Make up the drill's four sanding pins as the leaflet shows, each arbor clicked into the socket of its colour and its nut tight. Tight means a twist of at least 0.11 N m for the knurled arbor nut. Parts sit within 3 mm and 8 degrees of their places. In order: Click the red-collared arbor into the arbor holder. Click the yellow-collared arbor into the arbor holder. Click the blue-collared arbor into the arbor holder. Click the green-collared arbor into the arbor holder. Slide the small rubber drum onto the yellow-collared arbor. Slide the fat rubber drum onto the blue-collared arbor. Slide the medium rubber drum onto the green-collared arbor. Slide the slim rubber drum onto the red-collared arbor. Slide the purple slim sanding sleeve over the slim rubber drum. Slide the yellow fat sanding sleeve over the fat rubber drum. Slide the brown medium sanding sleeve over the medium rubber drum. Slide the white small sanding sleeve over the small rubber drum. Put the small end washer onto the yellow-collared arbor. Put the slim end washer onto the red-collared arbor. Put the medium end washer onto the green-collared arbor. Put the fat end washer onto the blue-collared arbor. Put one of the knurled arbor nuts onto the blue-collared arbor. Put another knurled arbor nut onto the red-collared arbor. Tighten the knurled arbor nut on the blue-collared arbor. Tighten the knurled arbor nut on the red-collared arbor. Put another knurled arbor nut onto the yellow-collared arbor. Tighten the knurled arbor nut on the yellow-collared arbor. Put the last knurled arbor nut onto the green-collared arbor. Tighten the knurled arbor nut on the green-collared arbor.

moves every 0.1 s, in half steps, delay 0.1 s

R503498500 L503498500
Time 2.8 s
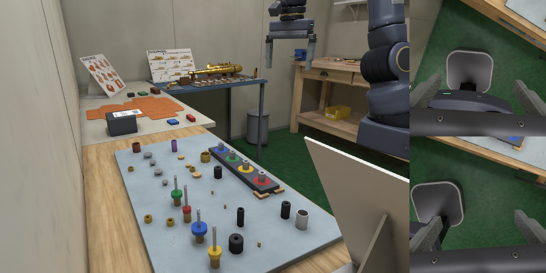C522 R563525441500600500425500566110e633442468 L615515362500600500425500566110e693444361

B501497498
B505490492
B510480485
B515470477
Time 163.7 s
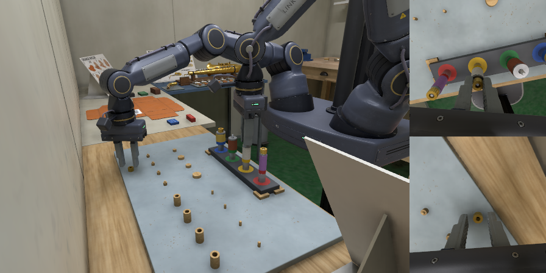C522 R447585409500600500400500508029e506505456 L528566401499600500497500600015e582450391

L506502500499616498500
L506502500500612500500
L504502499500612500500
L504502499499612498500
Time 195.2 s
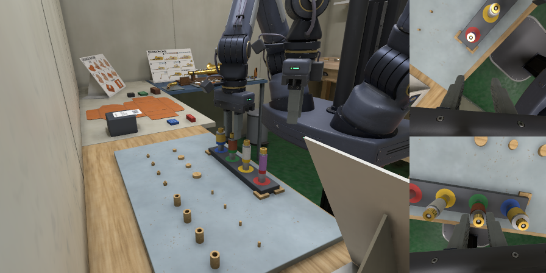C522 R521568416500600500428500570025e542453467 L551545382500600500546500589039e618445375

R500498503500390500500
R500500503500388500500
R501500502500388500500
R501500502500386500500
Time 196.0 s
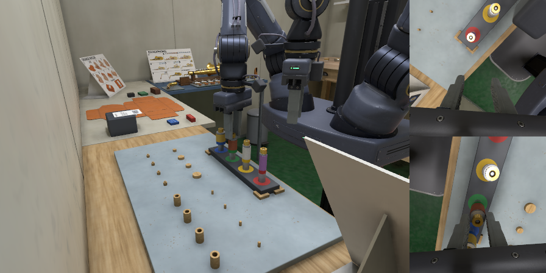C522 R521567416500600500437500422025e528459476 L551545382500600500546500589039e618445375

R503500503500388500500
R503498503500390500500
R501498502500388500500
R501500502500388500500
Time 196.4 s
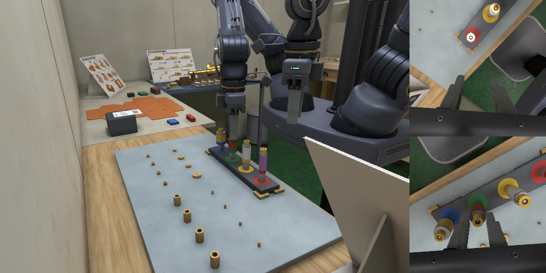C522 R521567416500600500515500401025e521463480 L551545382500600500546500589039e618445375

R503500500500388500500
R501500502500388500500
R501498502500390500500
R501498502500388500500
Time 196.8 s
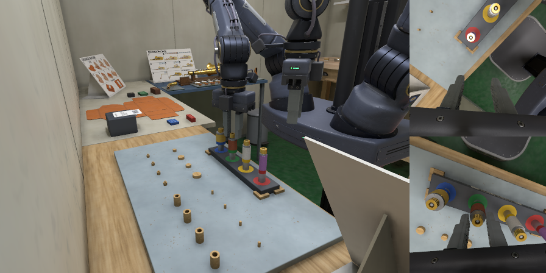C522 R521568416500600500583500445025e516468483 L551545382500600500546500589039e618445375

R501498502500396500500
R501500502500434500500
R501500502498474501500
hold
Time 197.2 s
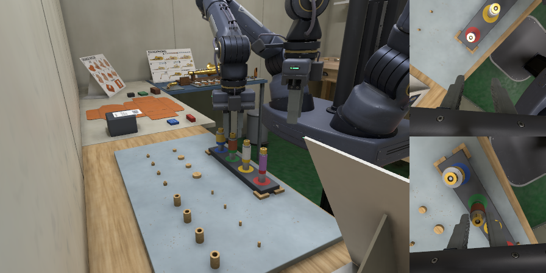C522 R521568416500600500600500501025e511473485 L551545382500600500546500589039e618445375

hold
R501498502500502500475
hold
hold
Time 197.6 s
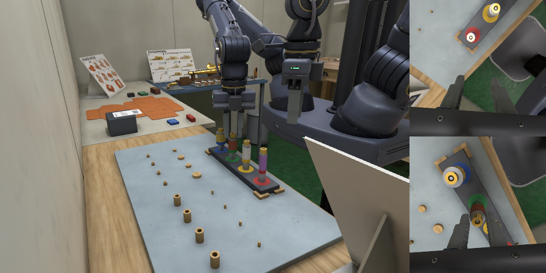C522 R521568416500600500600500502025e511473485 L551545382500600500546500589039e618445375

hold
hold
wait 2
R503500500
R503500500500508500500
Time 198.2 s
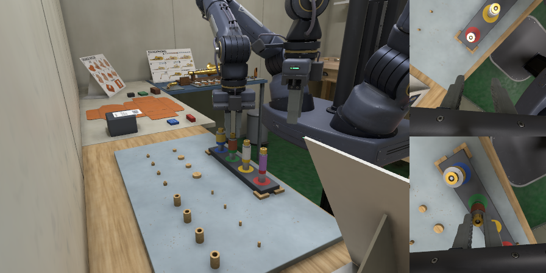C522 R521567416500600500600500502015e511472485 L551545382500600500546500589039e618445375

R503500500500546500500
R503500500499586498500
R503500500499606498500
R503500500500614500500
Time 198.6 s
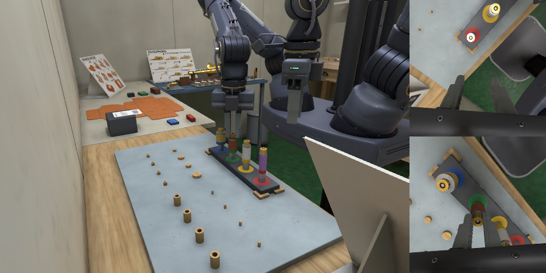C522 R521567416500600500595500470015e513470484 L551545382500600500546500589039e618445375

R503500500500612500500
R501500502500612500500
R501500502500612500500
R501500502500612500500
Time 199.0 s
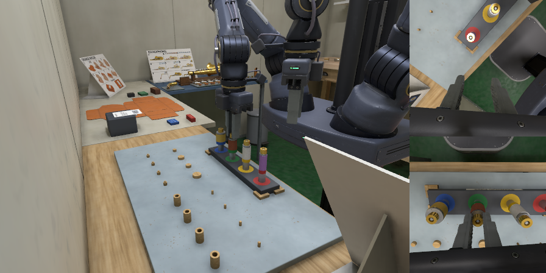C522 R521568416500600500542500409015e519465481 L551545382500600500546500589039e618445375

R501500502500614500500
R501500502500612500500
R501500502500610500500
R501500502500610500500
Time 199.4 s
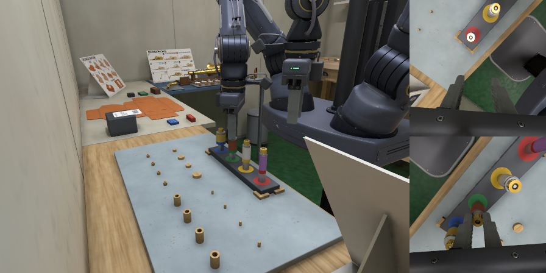C522 R521568416500600500460500408015e525460478 L551545382500600500546500589039e618445375

R501500502500612500500
R501500502500612500500
R501500502500610500500
R501500502500610500500
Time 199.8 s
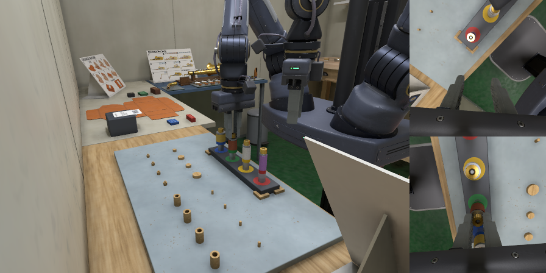C522 R521568416500600500405500468015e532457474 L551545382500600500546500589039e618445375

R501500502500612500500
R503500500500614500500
R503500500500614500500
R503500500500612500500
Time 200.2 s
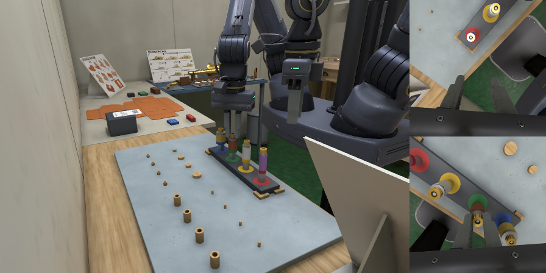C522 R521568416500600500412500548015e539454469 L551545382500600500546500589039e618445375

R503500500500612500500
R503500500500612500500
R503500500498612501500
R503500500498610501500
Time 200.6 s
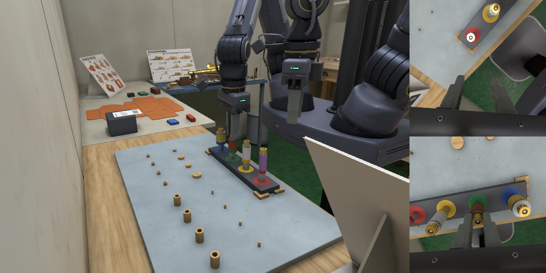C522 R521568416500600500476500597015e546452464 L551545382500600500546500589039e618445375

R503500500500612500500
R503500500500612500500
R503500500500610500500
R503500500500610500500
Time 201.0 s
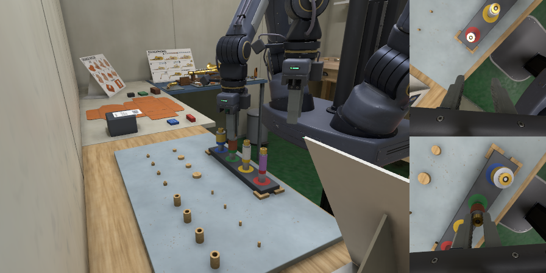C522 R521568416500600500556500583015e554452459 L551545382500600500546500589039e618445375

R503500500500612500500
R503500500500610500500
R503500500500612500500
R503500500500612500500
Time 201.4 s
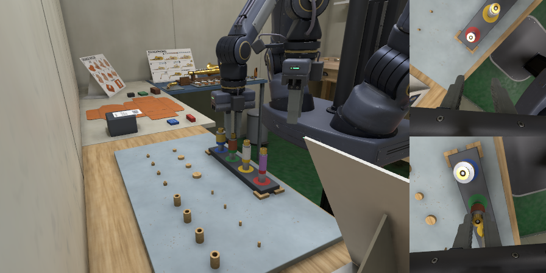C522 R521568416500600500599500515015e563453453 L551545382500600500546500589039e618445375

R503500500500612500500
R503500500500606500500
R502500499500564500500e529516475
R502500499500522500500
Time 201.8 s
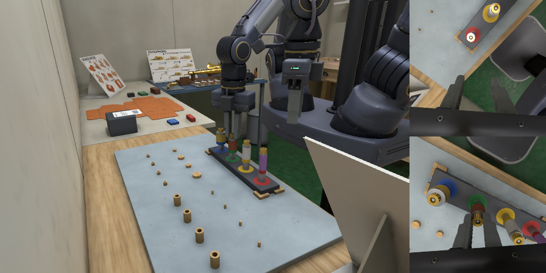C522 R521568416500600500579500438015e572457446 L551545382500600500546500589039e618445375

hold
hold
R502500499498498501510
hold
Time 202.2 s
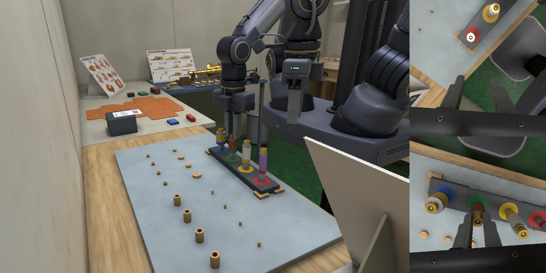C522 R521568416500600500572500430015e573458444 L551545382500600500546500589039e618445375

hold
hold
hold
hold
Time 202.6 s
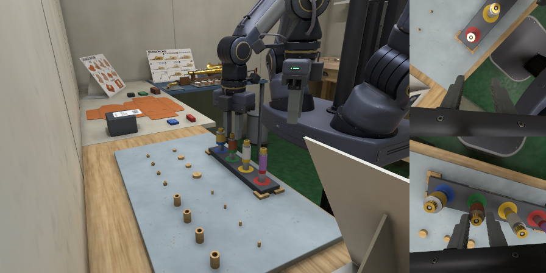C522 R521568416500600500572500431025e574458444 L551545382500600500546500589039e618445375

R501500504500476500500
R501500504500436500500
R501498504500406500500
R500498503500394500500
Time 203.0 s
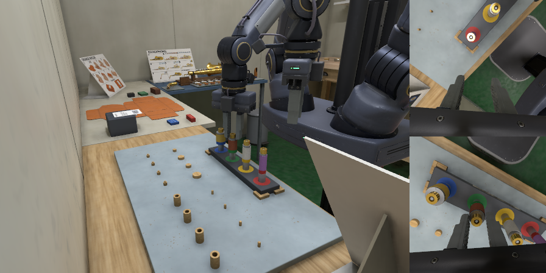C522 R521568416500600500590500456025e571457446 L551545382500600500546500589039e618445375

R501498502500394500500
R501498502500394500500
R503498503500396500500
R501500502500394500500
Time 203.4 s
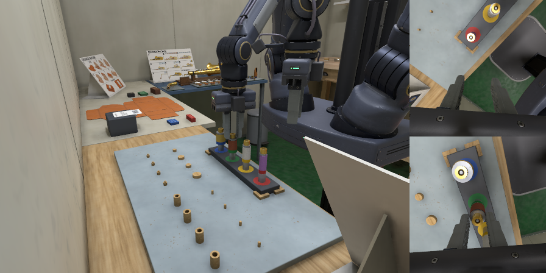C522 R521568416500600500594500533025e563453453 L551545382500600500546500589039e618445375

R500500503500396500500
R500498503500394500500
R503498503500394500500
R501498502500394500500
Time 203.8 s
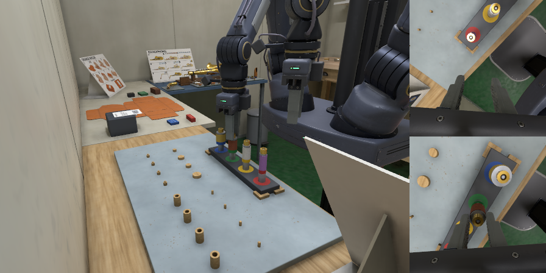C522 R521568416500600500543500590025e555452459 L551545382500600500546500589039e618445375

R501500502500396500500
R501500502500394500500
R501498502500394500500
R501498502500394500500
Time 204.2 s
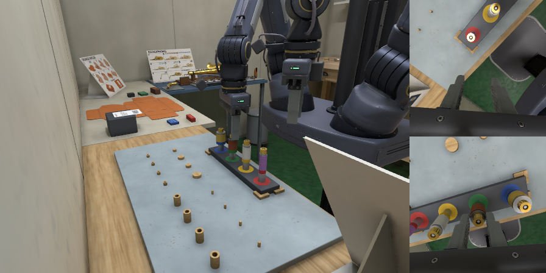C522 R521568416500600500467500594025e547452464 L551545382500600500546500589039e618445375

R501498502500398500500
R501500502500394500500
R500500503500394500500
R500498503500396500500
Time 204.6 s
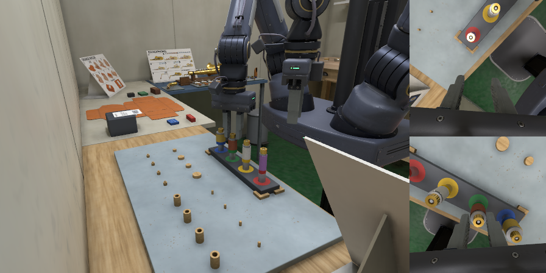C522 R521568416500600500410500543025e539454469 L551545382500600500546500589039e618445375

R501498502500396500500
R501500502500394500500
R501500502500396500500
R501498502498394501500
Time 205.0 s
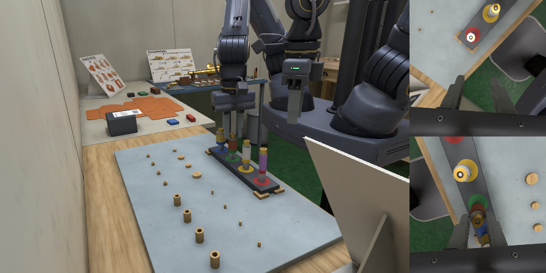C522 R521568416500600500406500467025e532456473 L551545382500600500546500589039e618445375

R501498502498396501500
R503500503500394500500
R501500502500394500500
R501500502500394500500
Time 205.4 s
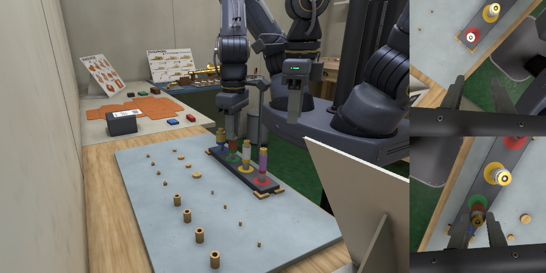C522 R521568416500600500457500410025e526460477 L551545382500600500546500589039e618445375

R501500502500396500500
R501498502500396500500
R501498502500394500500
R503500500498394501500
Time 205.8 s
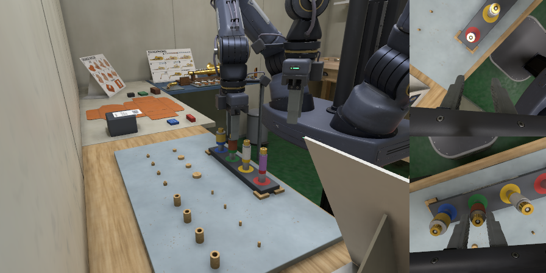C522 R521568416500600500533500406025e520464480 L551545382500600500546500589039e618445375

R501500502498420501500
R501498502500460500500
hold
hold
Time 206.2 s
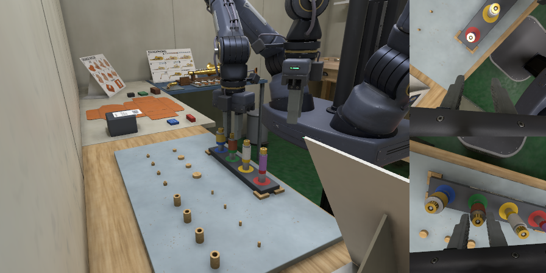C522 R521568416500600500572500431025e516467482 L551545382500600500546500589039e618445375

hold
R501500502500500500475
hold
hold
hold
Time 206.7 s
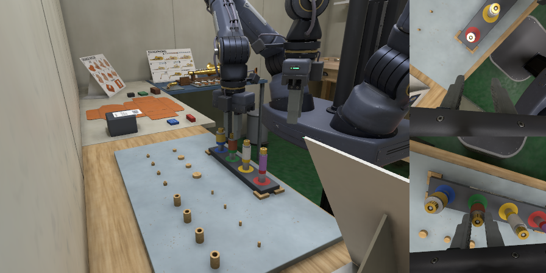C522 R521568416500600500572500431016e516468482 L551545382500600500546500589039e618445375

hold
hold
R503498500500524500500
R503498500500566500500
R503498500500594500500
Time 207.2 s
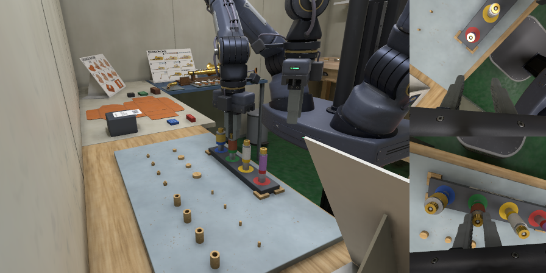C522 R521568416500600500568500426015e517467482 L551545382500600500546500589039e618445375

R503498500500602500500
R503498500500604500500
R503498500500606500500
R503498500500608500500
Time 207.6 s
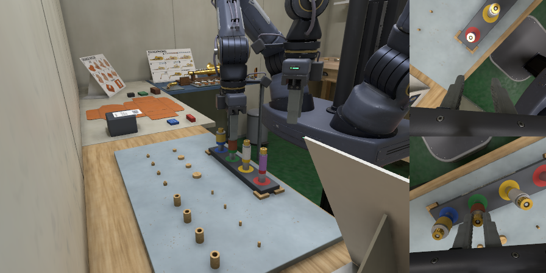C522 R521568416500600500501500400015e522463479 L551545382500600500546500589039e618445375

R503498500500606500500
R503498500500604500500
R503498500500604500500
R503498500500606500500
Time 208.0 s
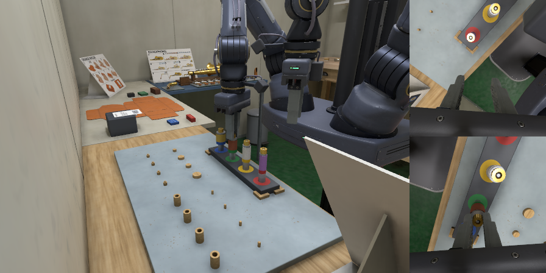C522 R521568416500600500430500428015e528459476 L551545382500600500546500589039e618445375

R503498500500604500500
R503498500500606500500
R503498500500604500500
R503498500500604500500
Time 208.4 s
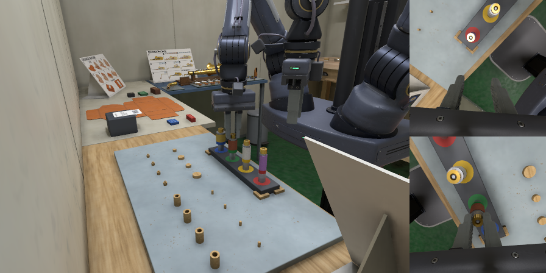C522 R521568416500600500400500499015e534456472 L551545382500600500546500589039e618445375

R503498500500606500500
R503498500500604500500
R503498500500606500500
R503498500500604500500
